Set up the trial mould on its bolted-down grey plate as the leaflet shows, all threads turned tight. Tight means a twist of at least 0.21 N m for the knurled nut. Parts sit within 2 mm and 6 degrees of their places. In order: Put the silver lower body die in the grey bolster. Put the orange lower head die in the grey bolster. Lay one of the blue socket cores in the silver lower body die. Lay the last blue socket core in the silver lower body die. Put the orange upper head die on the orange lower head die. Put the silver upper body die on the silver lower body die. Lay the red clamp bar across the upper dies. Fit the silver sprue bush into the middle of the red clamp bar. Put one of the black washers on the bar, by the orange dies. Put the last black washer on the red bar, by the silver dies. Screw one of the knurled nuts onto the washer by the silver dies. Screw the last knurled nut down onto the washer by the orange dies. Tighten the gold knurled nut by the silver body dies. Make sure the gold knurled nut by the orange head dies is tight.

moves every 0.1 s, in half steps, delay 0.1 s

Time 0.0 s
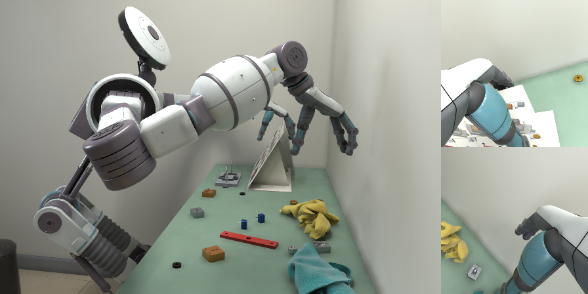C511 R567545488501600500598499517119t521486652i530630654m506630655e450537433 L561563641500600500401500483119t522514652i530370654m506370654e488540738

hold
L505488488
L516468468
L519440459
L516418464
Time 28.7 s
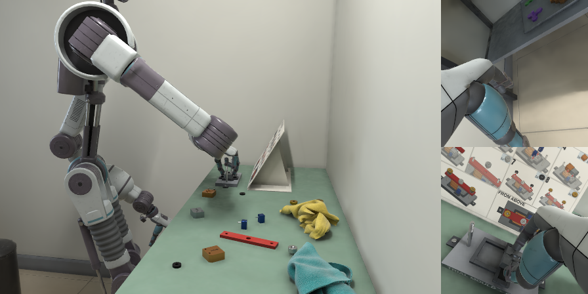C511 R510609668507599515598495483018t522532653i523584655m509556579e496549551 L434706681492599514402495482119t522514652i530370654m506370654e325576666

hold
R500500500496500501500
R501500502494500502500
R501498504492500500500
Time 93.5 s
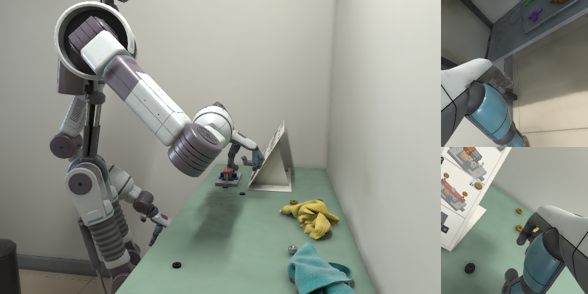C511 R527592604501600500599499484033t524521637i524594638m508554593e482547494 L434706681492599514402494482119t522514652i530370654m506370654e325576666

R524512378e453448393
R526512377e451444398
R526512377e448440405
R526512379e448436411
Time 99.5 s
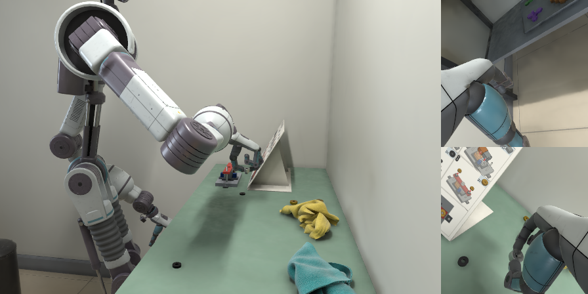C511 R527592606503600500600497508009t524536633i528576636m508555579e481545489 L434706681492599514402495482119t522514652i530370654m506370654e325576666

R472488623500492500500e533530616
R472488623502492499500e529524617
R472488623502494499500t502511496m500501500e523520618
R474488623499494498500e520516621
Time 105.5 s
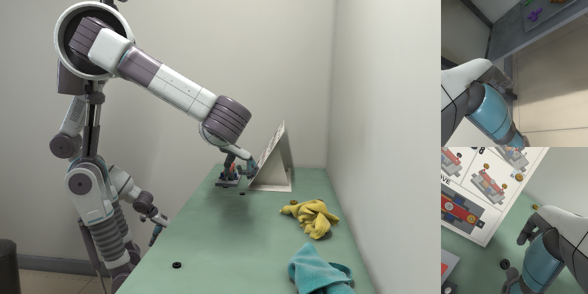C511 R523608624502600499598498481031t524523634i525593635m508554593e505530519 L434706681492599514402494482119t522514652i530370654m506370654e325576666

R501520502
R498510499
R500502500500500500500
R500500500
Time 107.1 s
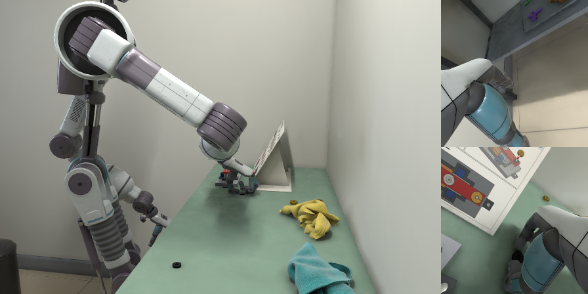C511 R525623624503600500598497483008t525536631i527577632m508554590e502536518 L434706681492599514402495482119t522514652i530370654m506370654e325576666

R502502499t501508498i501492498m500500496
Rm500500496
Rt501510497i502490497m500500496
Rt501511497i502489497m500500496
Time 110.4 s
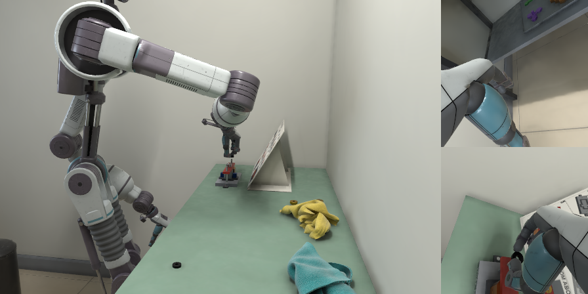C511 R515598693502600503553497585007t524538633i527575635m509555579e516512558 L434706681492599514402494482119t522514652i530370654m506370654e325576666

hold
hold
hold
hold
R502500499
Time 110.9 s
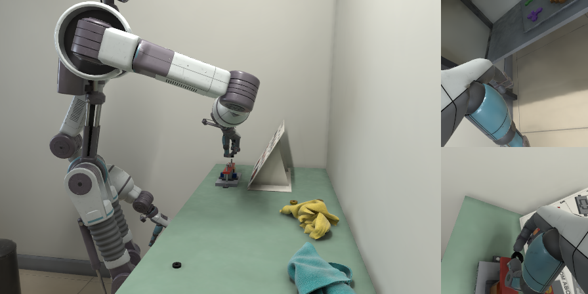C511 R515598693502600503553496585007t524538633i527575635m509555579e516512558 L434706681492599514402495482119t522514652i530370654m506370654e325576666

hold
hold
hold
R500488500
R499472502
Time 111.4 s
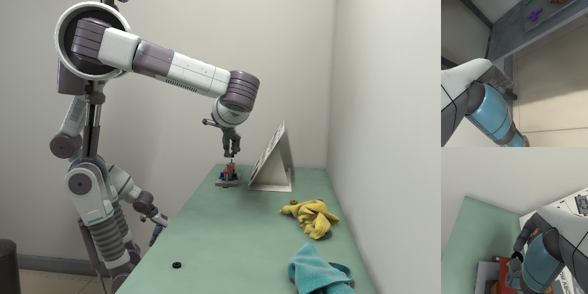C511 R515598693502600503553496585007t524538633i527575635m509555579e516512558 L434706681492599514402495482119t522514652i530370654m506370654e325576666

R499456519
R498454542499500502500
R497474574e494482571
R495504595t503512495m500501500e482498593
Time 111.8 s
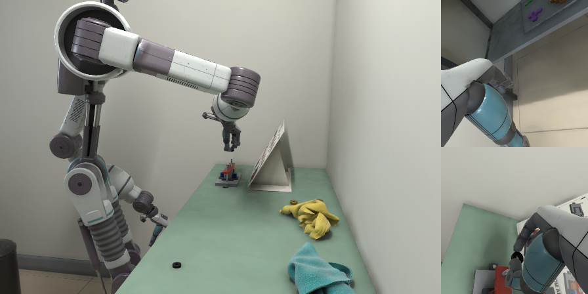C511 R515589697501600503553497585007t524538633i527575635m509555579e517508561 L434706681492599514402495482119t522514652i530370654m506370654e325576666

R495544589e471532586
R496576564500500500500e456584555
R499600532502500501500e441628520
R500604508e434636497
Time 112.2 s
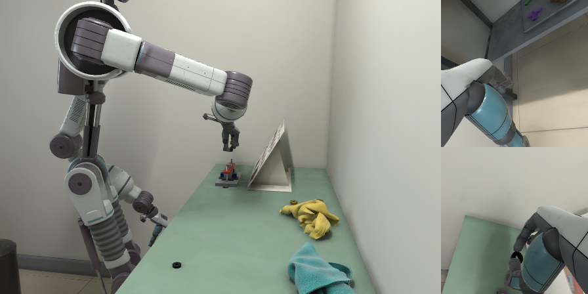C511 R514597715500600502553499585007t526538633i527575635m509556579e511515579 L434706681492599514402494482119t522514652i530370654m506370654e325576666

R501598496e434620490
R499586496e446588495
R500560500
R498538501500500500500
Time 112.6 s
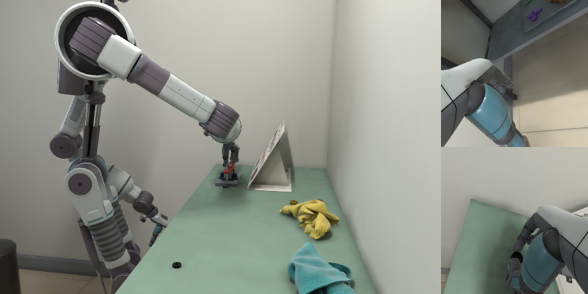C511 R514617716499600503553498585007t526538633i527575635m509556579e498539579 L434706681492599514402495482119t522514652i530370654m506370654e325576666

R499516498
hold
hold
hold
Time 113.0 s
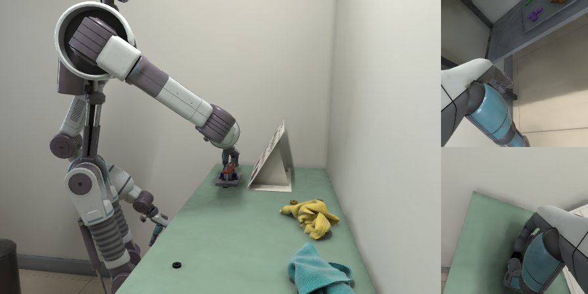C511 R514622716499600503553498585007t526538633i527575635m509556579e496542579 L434706681492599514402495482119t522514652i530370654m506370654e325576666

R501500502t500509497i501491496
Rt500503499i500497499
Rt500499500i500501500
hold
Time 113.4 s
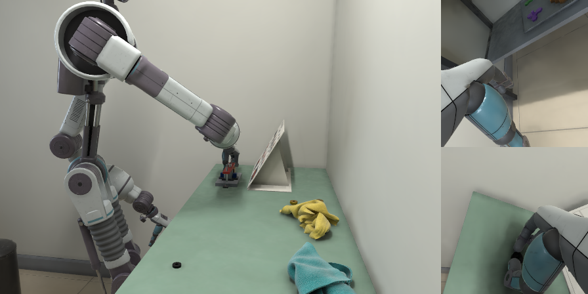C511 R514622716499600503553498585007t525538633i527575635m509556579e496542579 L434706681492599514402495482119t522514652i530370654m506370654e325576666

Rt500499500i500502500
Rt500498500
R500488500t500497500i500504500m500499503
R500470500t500494500i499507500m500498508
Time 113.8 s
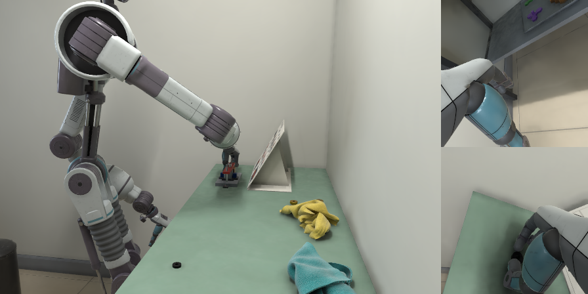C511 R514622716499600503553498585010t525536633i527577635m509556579e496542579 L434706681492599514402495482119t522514652i530370654m506370654e325576666

R500446500t499495500i499507500m500498509
R500434500t499497500m500499509
R502442499i499502500m500500506e520474492
R499464498500500500500m500501504e515480495
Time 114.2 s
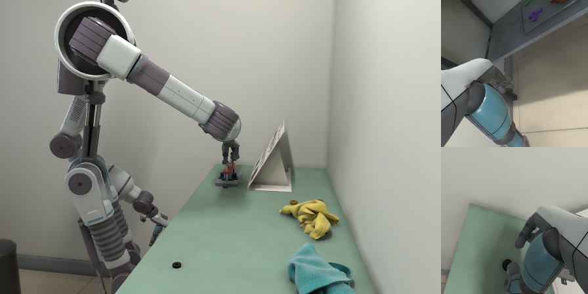C511 R514610716499600503553498585017t525531633i526584635m509554590e499538578 L434706681492599514402495482119t522514652i530370654m506370654e325576666

R500484500
hold
R500500500m500500501
hold
R500496500t500501500i500499500
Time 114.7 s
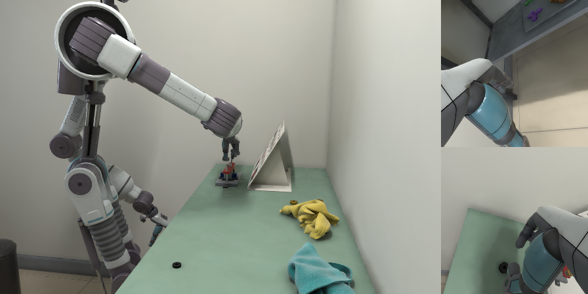C511 R514607716499600503553498585018t524531633i525585635m508555592e501536577 L434706681492599514402495482119t522514652i530370654m506370654e325576666

R499486496t500505500i501496500
R499472490
R500450471i501496500
R498436451t500502500i500496500
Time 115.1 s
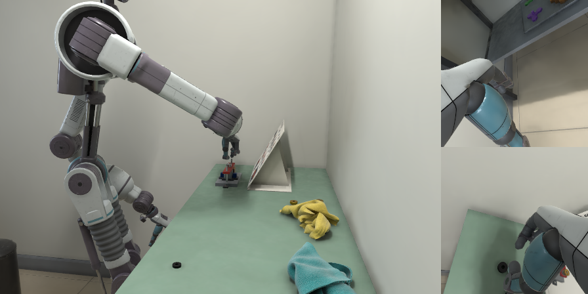C511 R514604715499600503553498585013t524535633i526582635m508554593e502535576 L434706681492599514402495482119t522514652i530370654m506370654e325576666

R499450419498500501500i500496500e529476422
R496476397496500499500t500502500i500496500e526484405
R495494387t499503500i500496500e516494395
R495506385496500501500t500503500i501496500e510498393
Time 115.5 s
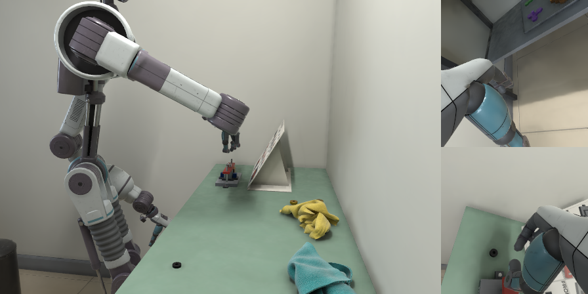C511 R514593699500600503553498585008t525537633i526577635m509554593e508531560 L434706681492599514402495482119t522514652i530370654m506370654e325576666

R496510395t500503500i501496500e502498401
R496520409496498501500t500503500i500496500e496500418
R496528445t500504500i500496500
R498530478t500504500i500496501
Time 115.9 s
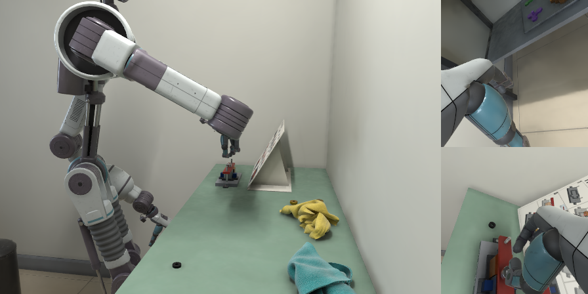C511 R513596676501600501553499585002t524541633i527572635m509554593e508531538 L434706681492599514402495482119t522514652i530370654m506370654e325576666

R501526496t500504500i500496501
R502520501t500504500i501495500
R500518500t500504500
R498518499t500504500
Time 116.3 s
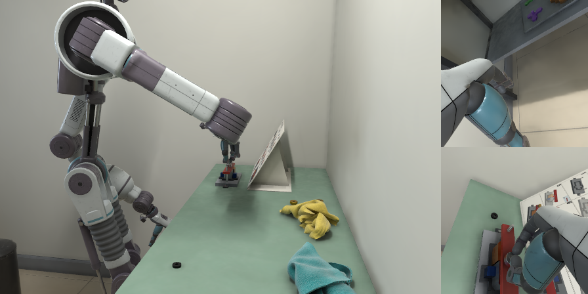C511 R513601673500600500552500585000t524545633i527567636m509554593e507533536 L434706681492599514402495482119t522514652i530370654m506370654e325576666

R499520498t500504500
R499524498
R499524498t500503501
Rt501502499i500497499m500500499
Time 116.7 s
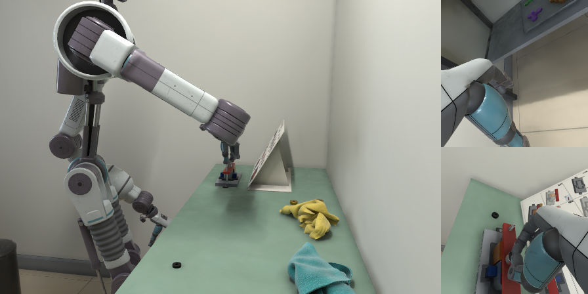C511 R512602673500600501552499585000t524549632i528565635m509554593e506534536 L434706681492599514402495482119t522514652i530370654m506370654e325576666

R501520498498502501500t502506497i501492496m500499496
R501520498t502510495i502489494
Rm500500496
R501514498i502491496m500500497
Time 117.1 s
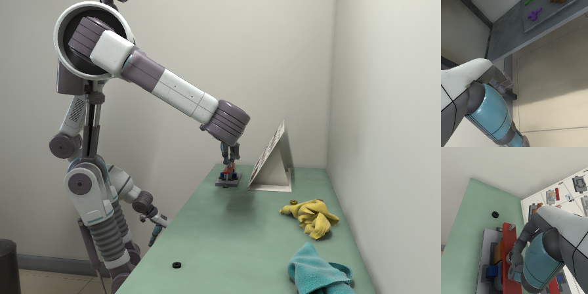C511 R512603673500600501553499585000t523549631i528564633m509554590e506535536 L434706681492599514402494482119t522514652i530370654m506370654e325576666

R501500498t502502499i500500499m500500499
R500480500t501487503i497516503m500500503e510484499
R501440510t500475503i494527503m500500505e519466507
R501414525t500479501i496525502m500501505e523458520
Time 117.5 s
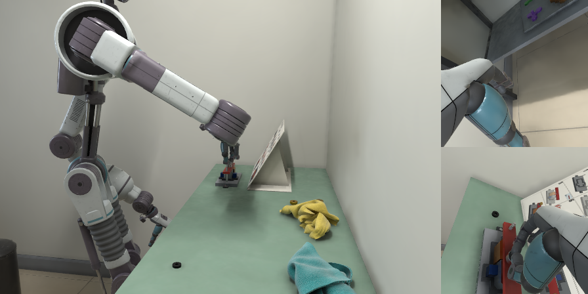C511 R512601673500600500553500585000t524548632i529568634m509554588e507534536 L434706681492599514402494482119t522514652i530370654m506370654e325576666

R501438565t500485501e516472562
R499478602500500500500t500494500e505494601
R500496625e496502620
R502504625e488502620
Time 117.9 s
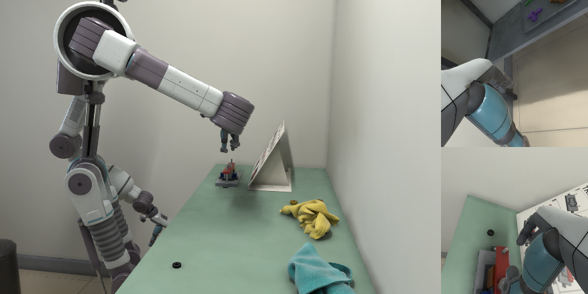C511 R512589686500600501553500585029t524524634i525592636m509555593e510528549 L434706681492599514402495482119t522514652i530370654m506370654e325576666

R502526612501500498500e476510609
R501554594503502497500e467522591
R500584556e464538555
R500600521e466548520
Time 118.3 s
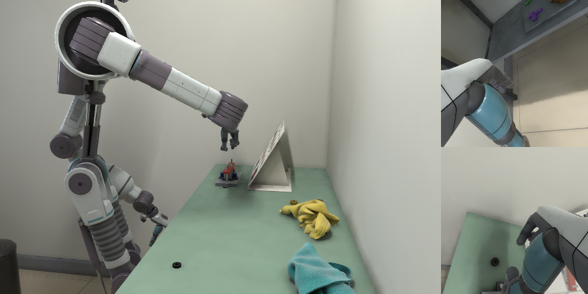C511 R513594711500600500553500585030t524524634i525593636m509555593e506530573 L434706681492599514402495482119t522514652i530370654m506370654e325576666

R502584501504500499500e475542501
R501552498e482526497
R499524498e491512497
R498510499
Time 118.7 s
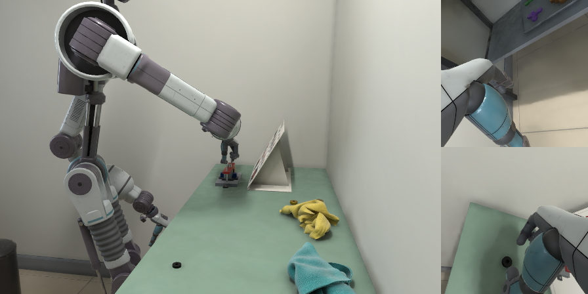C511 R513611714501600502553498585030t524524634i525593636m509555593e500537576 L434706681492599514402495482119t522514652i530370654m506370654e325576666

hold
hold
R503510503t500501499i500499499
R504524507t500505499i500495499
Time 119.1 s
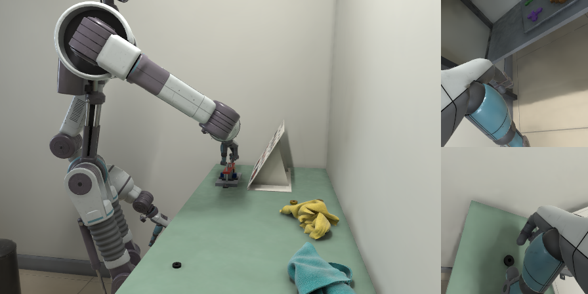C511 R513612714501600502553498585030t524524634i525593636m509555593e500538576 L434706681492599514402495482119t522514652i530370654m506370654e325576666

R505540509
R505548509501500498500t500504500i501495500
R504542505t500503500i501496500
R501528502t500503500i500497500
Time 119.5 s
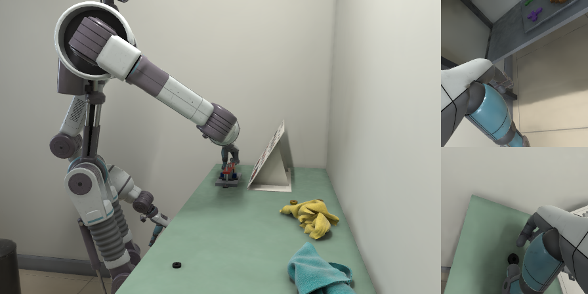C511 R514620715501600502553498585023t524528633i525588635m509555593e497541579 L434706681492599514402495482119t522514652i530370654m506370654e325576666

R500514500e497500505
Ri500497500m500500499
Rt501506498i501492498m500499496
Rt501511497i502488496
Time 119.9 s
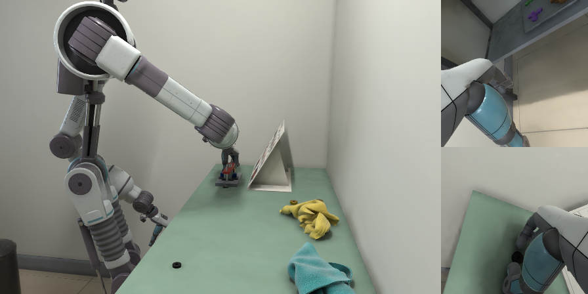C511 R514623716502600503553497585018t524531633i525584634m509555593e496542580 L434706681492599514402495482119t522514652i530370654m506370654e325576666

Rt501511497i502489496m500500496
R502502501t501509498i501492498m500500496
Rt501509498i501492498m500500496
Ri501491497m500500496
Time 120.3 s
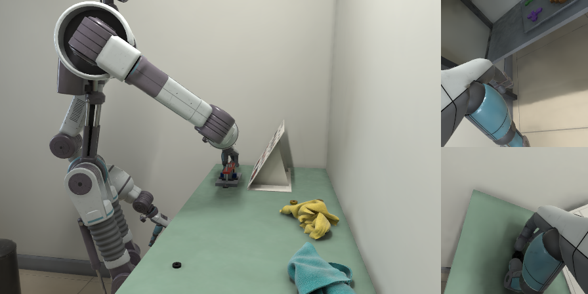C511 R514623716502600502553497585007t525538631i527576633m509554588e496542580 L434706681492599514402495482119t522514652i530370654m506370654e325576666

R501504498t501511497i502490497m500500496
Ri502489496m500500496
R502504499t501512496i502488496m500500496
Ri502488495
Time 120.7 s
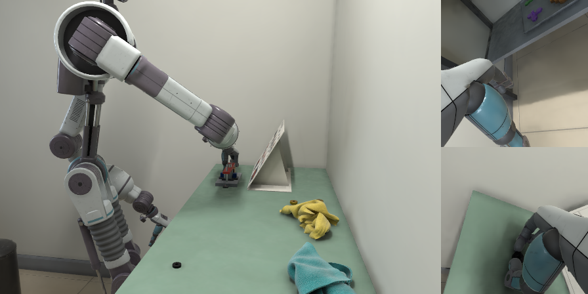C511 R514623716502600503553497585006t525538632i527576634m509554582e496542580 L434706681492599514402495482119t522514652i530370654m506370654e325576666

R499506498m500501498
hold
R502504499
R501490498
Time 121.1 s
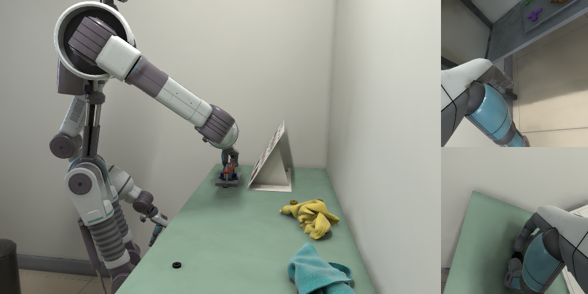C511 R514622716502600503553497584007t525538633i527575635m509555579e496542580 L434706681492599514402495482119t522514652i530370654m506370654e325576666

R499468498
R500428500
R499396498e534454490
R500380492e542444485
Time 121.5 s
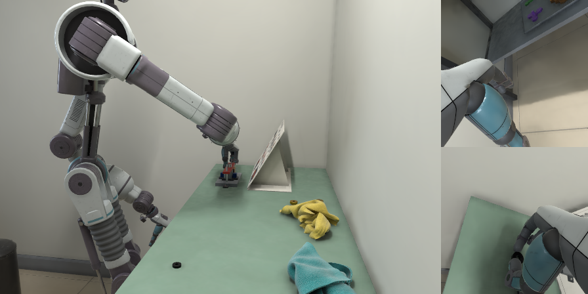C511 R514615716502600503553497584007t524538633i527575635m509555579e498540578 L434706681492599514402495482119t522514652i530370654m506370654e325576666

R500384479e541448475
R501416441499500502500e537464441
R505452405e531480407
R506496396e517500403
